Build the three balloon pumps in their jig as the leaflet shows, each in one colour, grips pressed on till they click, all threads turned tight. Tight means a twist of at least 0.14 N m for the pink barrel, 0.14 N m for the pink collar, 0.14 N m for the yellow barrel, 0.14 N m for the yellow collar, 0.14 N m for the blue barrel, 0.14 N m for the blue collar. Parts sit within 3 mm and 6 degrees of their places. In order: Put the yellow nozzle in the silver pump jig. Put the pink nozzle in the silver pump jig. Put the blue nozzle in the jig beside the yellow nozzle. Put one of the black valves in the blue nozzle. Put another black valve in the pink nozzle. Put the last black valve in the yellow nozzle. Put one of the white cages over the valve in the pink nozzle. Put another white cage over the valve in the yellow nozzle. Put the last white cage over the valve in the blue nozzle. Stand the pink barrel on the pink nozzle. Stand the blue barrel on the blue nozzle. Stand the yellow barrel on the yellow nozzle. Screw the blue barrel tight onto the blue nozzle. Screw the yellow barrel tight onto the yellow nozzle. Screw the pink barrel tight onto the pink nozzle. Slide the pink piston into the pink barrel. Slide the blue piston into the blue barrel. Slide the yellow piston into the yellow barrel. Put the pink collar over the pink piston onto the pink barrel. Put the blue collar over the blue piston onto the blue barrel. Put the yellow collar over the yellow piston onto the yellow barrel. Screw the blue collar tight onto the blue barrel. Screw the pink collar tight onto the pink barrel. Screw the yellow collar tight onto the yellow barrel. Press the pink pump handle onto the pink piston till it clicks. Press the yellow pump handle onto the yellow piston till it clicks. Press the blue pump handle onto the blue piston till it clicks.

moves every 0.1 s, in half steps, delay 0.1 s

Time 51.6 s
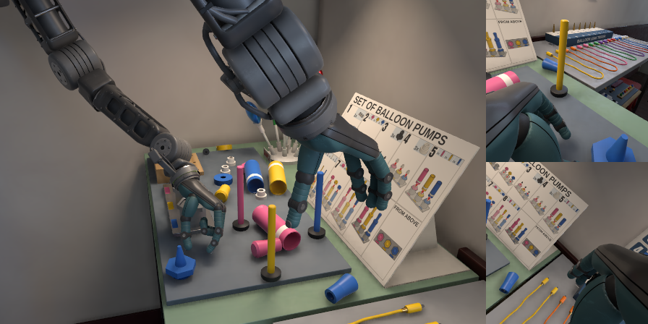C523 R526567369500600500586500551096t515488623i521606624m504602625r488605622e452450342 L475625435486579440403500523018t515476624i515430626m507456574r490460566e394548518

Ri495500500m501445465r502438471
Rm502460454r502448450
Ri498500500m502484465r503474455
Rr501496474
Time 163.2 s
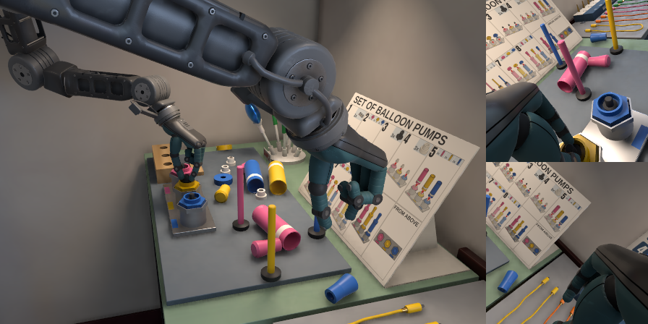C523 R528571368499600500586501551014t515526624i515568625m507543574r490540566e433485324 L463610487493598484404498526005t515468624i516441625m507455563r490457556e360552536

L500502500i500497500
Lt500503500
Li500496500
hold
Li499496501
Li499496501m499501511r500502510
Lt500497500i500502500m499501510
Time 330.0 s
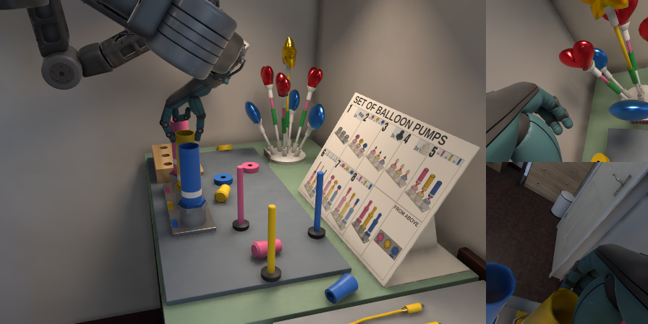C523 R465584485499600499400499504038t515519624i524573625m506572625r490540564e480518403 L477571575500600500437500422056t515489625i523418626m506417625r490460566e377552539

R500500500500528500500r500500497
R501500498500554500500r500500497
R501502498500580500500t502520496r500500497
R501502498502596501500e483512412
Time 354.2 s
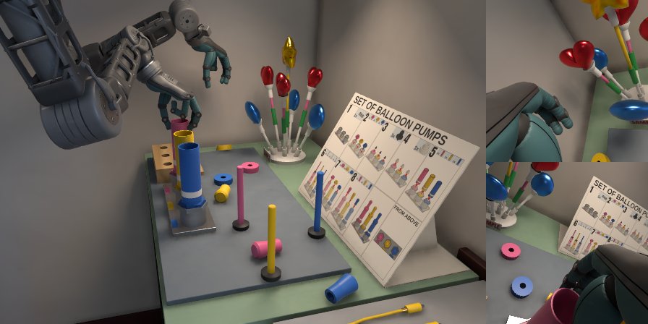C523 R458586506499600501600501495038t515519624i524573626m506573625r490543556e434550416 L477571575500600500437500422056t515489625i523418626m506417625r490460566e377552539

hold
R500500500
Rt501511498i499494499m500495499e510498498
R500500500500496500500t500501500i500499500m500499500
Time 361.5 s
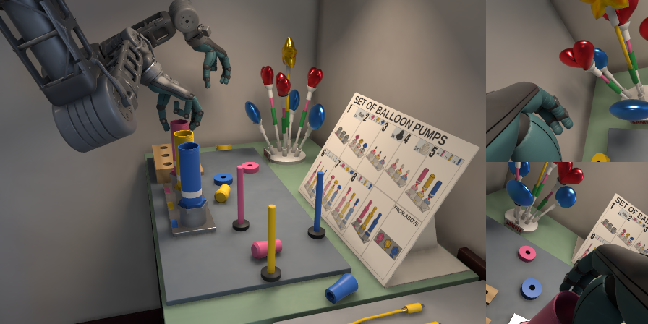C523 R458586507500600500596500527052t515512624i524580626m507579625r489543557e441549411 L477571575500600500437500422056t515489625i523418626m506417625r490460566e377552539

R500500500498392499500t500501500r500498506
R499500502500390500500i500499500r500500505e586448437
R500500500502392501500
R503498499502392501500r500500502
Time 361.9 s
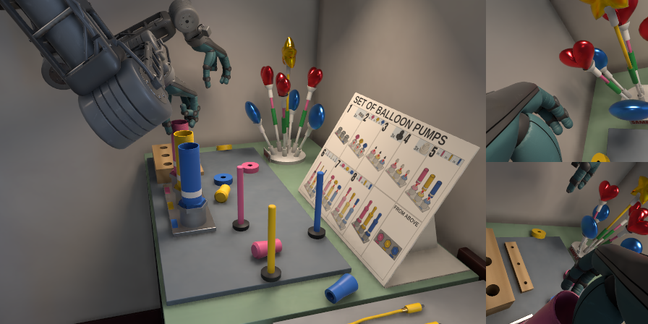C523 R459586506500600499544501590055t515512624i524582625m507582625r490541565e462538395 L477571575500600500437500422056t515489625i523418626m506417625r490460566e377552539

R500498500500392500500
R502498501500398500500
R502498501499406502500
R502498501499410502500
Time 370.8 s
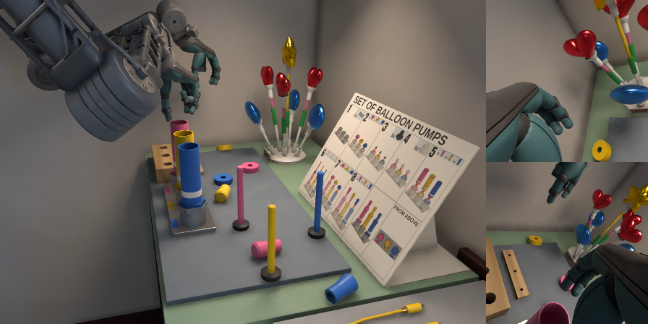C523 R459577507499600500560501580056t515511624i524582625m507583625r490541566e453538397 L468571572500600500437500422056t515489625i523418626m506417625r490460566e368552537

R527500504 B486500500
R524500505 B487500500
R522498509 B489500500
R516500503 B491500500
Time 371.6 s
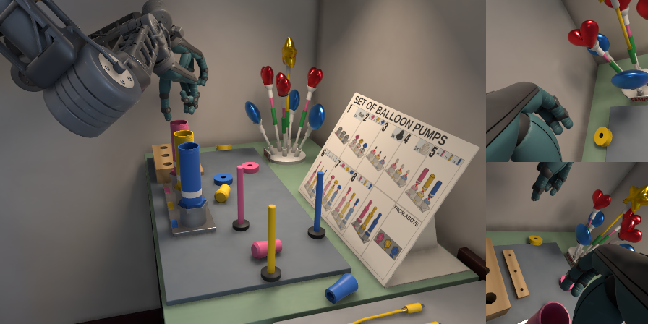C523 R459577506499600500560501580056t515511624i524582625m507583625r490541566e447536396 L460571570500600500437500422056t515489625i523418626m506417625r490460566e360552534

hold
hold
R507482490500504500500t500507500i500493500m500493500
R520468477500508500500t500512500i500488500m500488500
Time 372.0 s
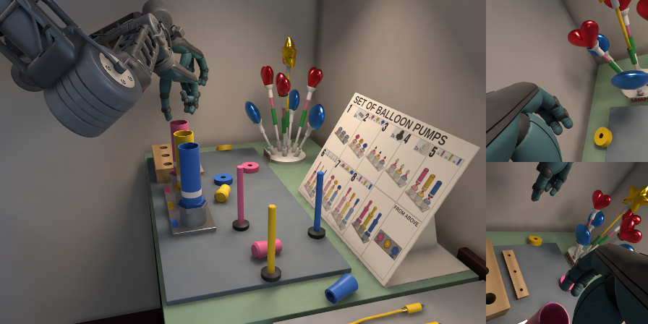C523 R459577507499600500560501580056t515511624i524582625m507583625r490541566e447536396 L460571570500600500437500422056t515489625i523418626m506417625r490460566e360552534

R543478448500516500500t500512500i500488500m500488500
R564500422500524500500t500504500i500498500m500499500
R577516402500530500500t500501500i500498500m500497500
R584518396498532499500t500502500i500497500e497486419
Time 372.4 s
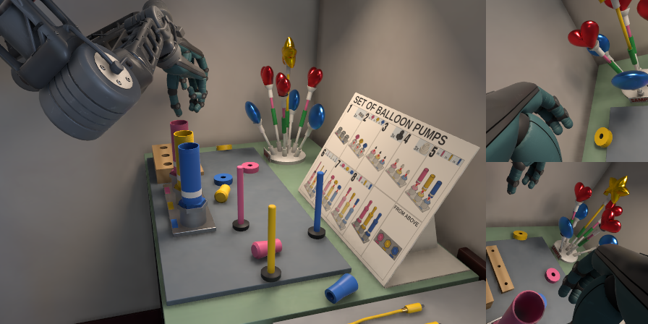C523 R466573497499600501568500574033t515523624i524571625m507571625r490541566e448536388 L460571570500600500437500422056t515489625i523418626m506417625r490460566e360552534

R587516395498532499500t501510498i499492499m499493499r500500498e498482421
R587516395500532500500t500503500i500498500m500499500r500499500e496480427
R580516399500532500500t500499500i500502500r500500501
R573518409498530499500r500500501
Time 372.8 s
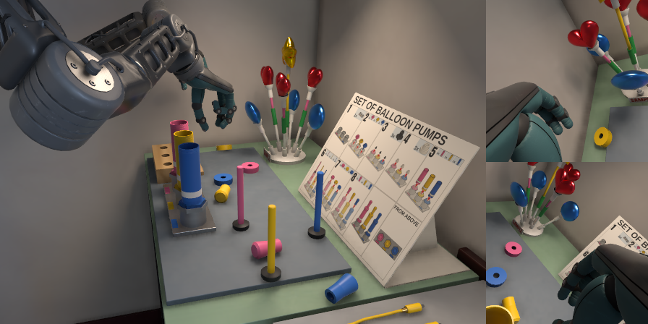C523 R484577476499600500582500557023t516528623i523566625m506567625r490540565e447533372 L460571570500600500437500422056t515489625i523418626m506417625r490460566e360553534

R556532431498522499500
R537548456500514500500
R518554477
R505546494
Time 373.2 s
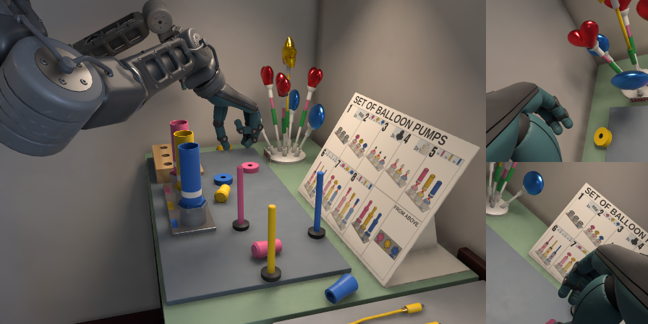C523 R495583461500600500590500543030t515525624i524570625m507569625r490540566e444531364 L460571570500600500437500422056t515489625i523418626m506417625r490460566e360553534

R500526500
R499510502
hold
hold
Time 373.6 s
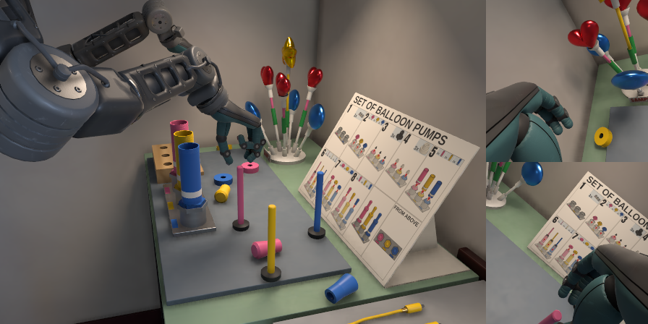C523 R496589460500600500591500542030t515525624i524570625m507569625r490540566e442532364 L460571570500600500437500422056t515489625i523418626m506417625r490460566e360553534

hold
R502514501497502501500t500502500i500499500m500499500
R504526502t500509498i500496499m499496499r500500498
R504532502t500503500i500498500m500499500r501500500
R502528501t501509498i499495499m500496499r500500498
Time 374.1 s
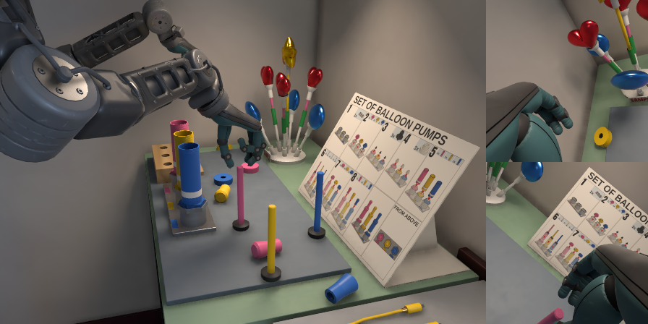C523 R496592460499600499591501541022t515529623i524567625m506567625r490540565e442534366 L460571570500600500437500422056t515489625i523418626m506417625r490460566e360553534

R501524498t500499500i499500500m500499500r500500501
R500518500t500496501i500501500m500501500e501498503
Ri501502501m500502501
hold
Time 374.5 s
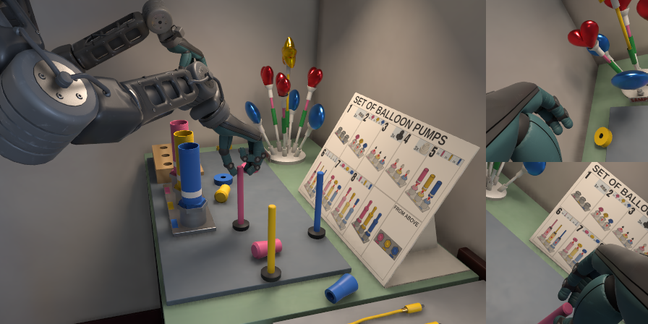C523 R496597460499600499591501541021t515530623i523566625m506566624r490540565e441534366 L460571570500600500437500422056t515489625i523418626m506417625r490460566e360552534

hold
hold
Rt500505500i500495500m500495500
hold
Ri500494500m500495500
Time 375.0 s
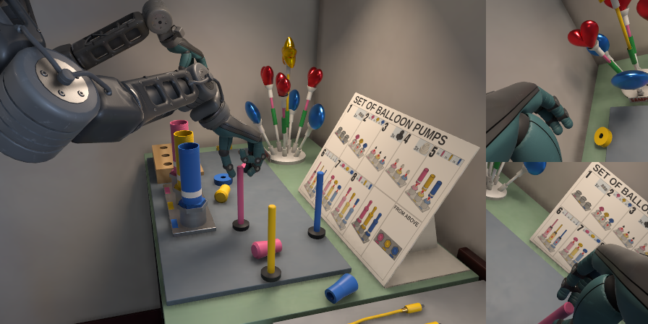C523 R497597460499600499591501541018t515530624i524563626m506564625r490540566e442534366 L460571570500600500437500422056t515489625i523418626m506417625r490460566e360552534

Rt500503500i500494500m500495500
Rt500503500i500494500m500495500
Rt500503500i500494500m500495500
Rt500504500i500494500m500495500
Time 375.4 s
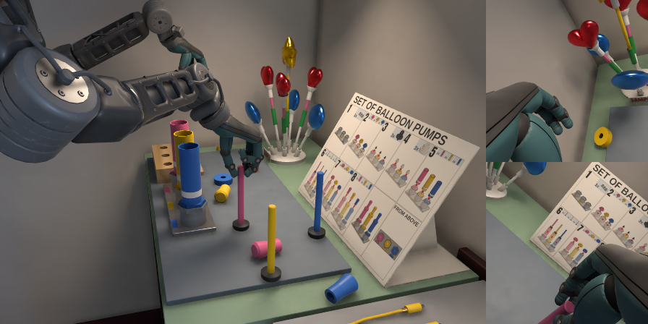C523 R497597460499600499591501541010t515533624i524557626m506558625r490540566e442534366 L460571570500600500437500422056t515489625i523418626m506417625r490460566e360552534

Rt500499500i500493499m500495500
Rt500503499i499497499m500499499
Rt501510497i498497498m500497498r500500498
Rt501516495i498496498m499496497r500500497
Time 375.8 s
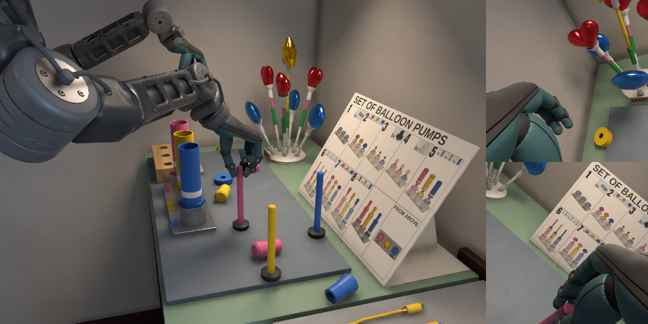C523 R497597460499600499591501541006t515533624i524554626m506556625r490540565e442534366 L460571570500600500437500422056t515489625i523418626m506417625r490460566e360552534

Rt501515495i498494497m499494497
R500498500i498493498r500500497
R500480500i499493497m500493497r500500497
R500458500i499492497
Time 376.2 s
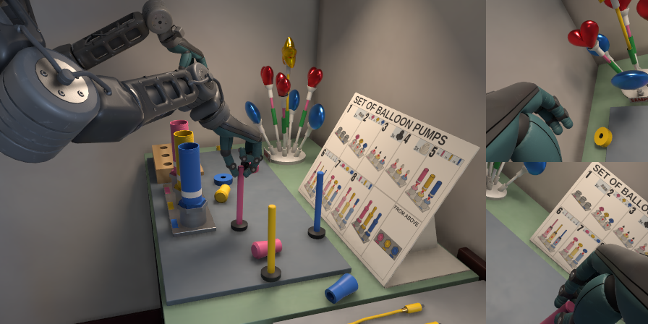C523 R496597460499600499591501541005t515536624i523554626m506556625r490540562e442534366 L460571570500600500437500422056t515489625i523418626m506417625r490460566e360552534

R502428501r500500497
R501406498
R500384500
R499372502i498494498r500501498e534466494
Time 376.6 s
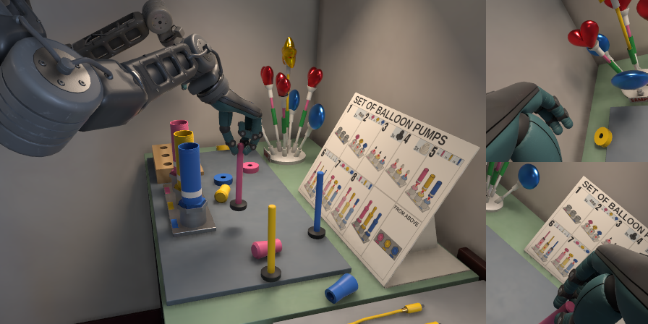C523 R497581460499600499591501541004t515536624i524553625m506556625r490540559e444531364 L460571570500600500437500422056t515489625i523418626m506417625r490460566e360552534

R496366505497498501500e539464501
R489368513497496501500e540468513
R468386538499488502500r500501499e539480534
R446408565500480500500e536488553
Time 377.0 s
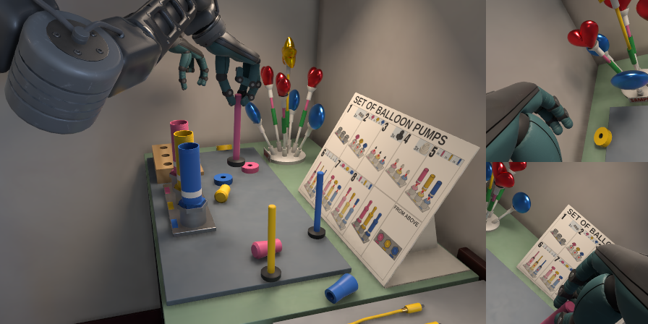C523 R495554462500600499590501543004t515536624i524554626m506556625r490541557e451524365 L460571570500600500437500422056t515489625i523418626m506417625r490460566e360552534

R427440587500472500500
R417466597500468500500
R413484602499466502500
R413488602500466500500
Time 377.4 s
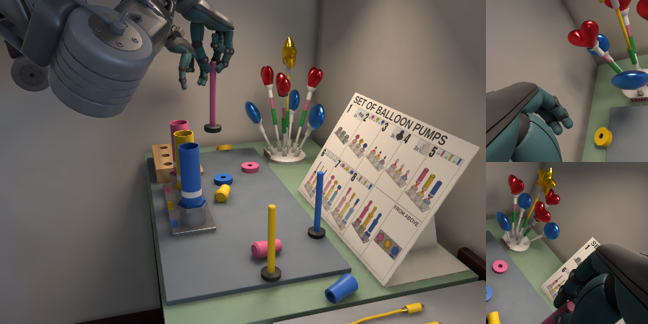C523 R480543480500600498580501560004t515536624i524554626m506556625r490542556e457524377 L460571570500600500437500422056t515489625i523418626m506417625r490460566e360552534

R417490597500468500500
R423492589500470500500
R436494578500474500500e504496569
R448500561502480501500
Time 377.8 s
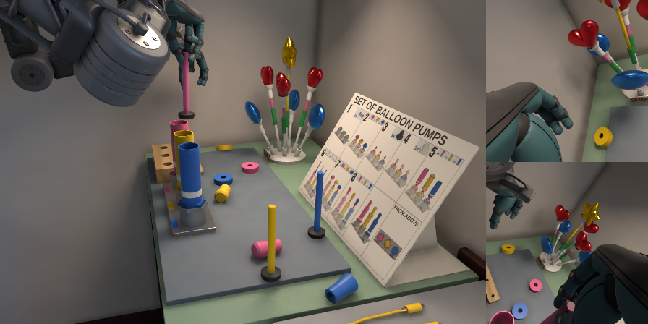C523 R464541499500600498565502576004t515536624i524554626m506556625r490542556e458525395 L460571570500600500437500422056t515489625i523418626m506417625r490460566e360552534

R468516538502488501500
R486530515
R496524503500498500500
hold
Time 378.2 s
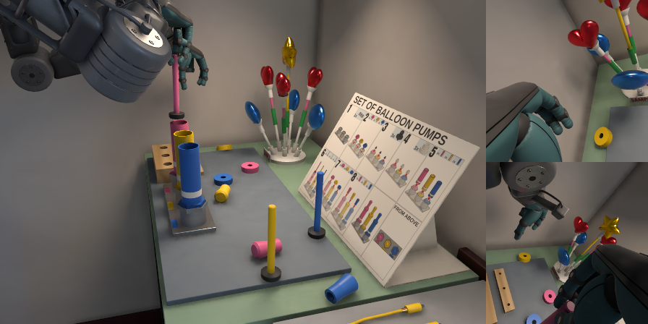C523 R458545506500600498559501581004t515536624i524554626m506556625r490542556e457526402 L460571570500600500437500422056t515489625i523418626m506417625r490460566e360552534

hold
hold
hold
R500502500
R500508500503500499500
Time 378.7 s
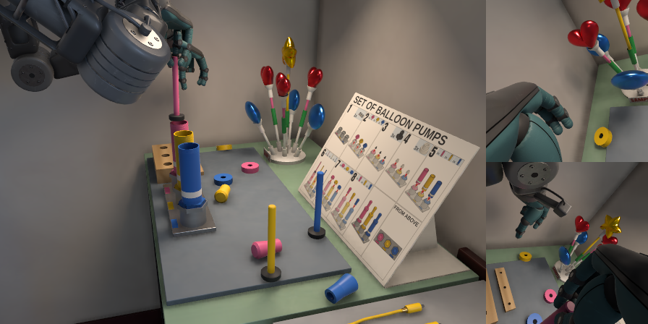C523 R458546506500600498559501581004t515536624i524554626m506556625r490542556e457526402 L460571570500600500437500422056t515489625i523418626m506417625r490460566e360552534

R502512501
R500512500504498500500
R502510501
R502512501504500500500
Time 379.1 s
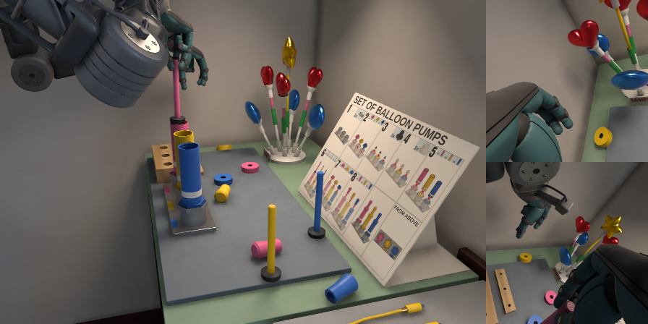C523 R458548506500600501558499581004t515536624i524554626m506556625r490542556e456528400 L460571570500600500437500422056t515489625i523418626m506417625r490460566e360552534

R502512501504500497500
R501514498
R498510499503500499500t501512497i498493497m500491496r500501499
R500504500
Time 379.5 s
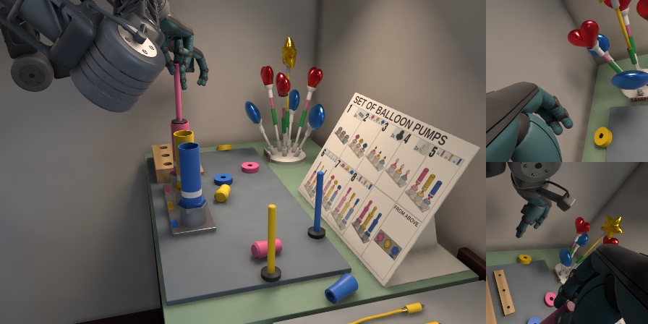C523 R459550506501600502558497581004t515536624i524554626m506556626r490542556e455528399 L460571570500600500437500422056t515489625i523418626m506417625r490460566e360552534

hold
hold
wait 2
R500520500
R499542502
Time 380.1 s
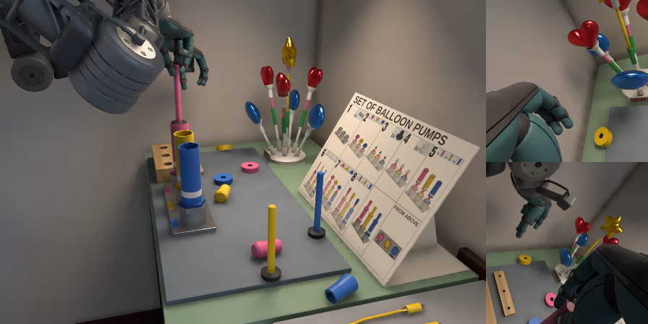C523 R459551506501600503558497581004t515535624i524553625m507556625r490543555e455529398 L460571570500600500437500422056t515489625i523418626m506417625r490460566e360552534

R500558500
R500560500
R501558498
R500554500
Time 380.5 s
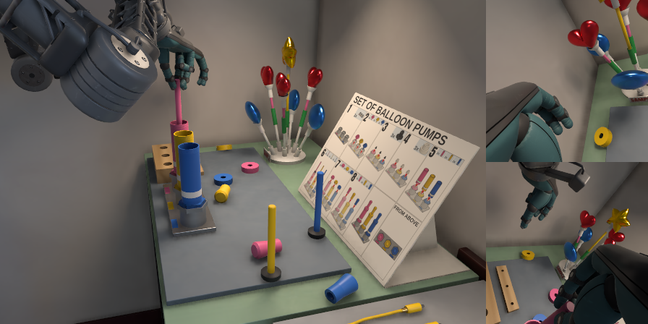C523 R459562506501600503558497581004t515535624i524553625m507556625r490543555e451532396 L460571570500600500437500422056t515489625i523418626m506417625r490460566e360552534

R500546500t502514495i498494498e493506492
R500540500
R500532500
R500528500
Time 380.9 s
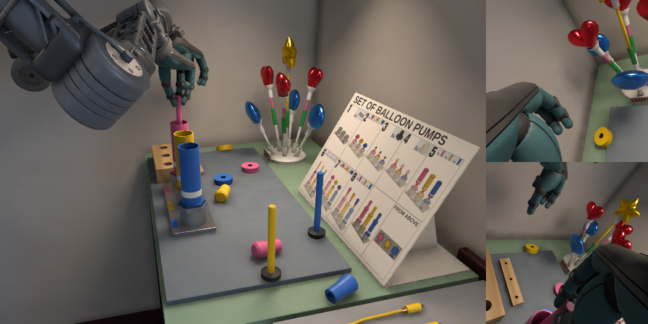C523 R459571506501600503558497581004t516536624i524554626m507556626r490543555e450534394 L460571570500600500437500422056t515489625i523418626m506417625r490460566e360552534

R499522502
R500516500
R500508500
hold
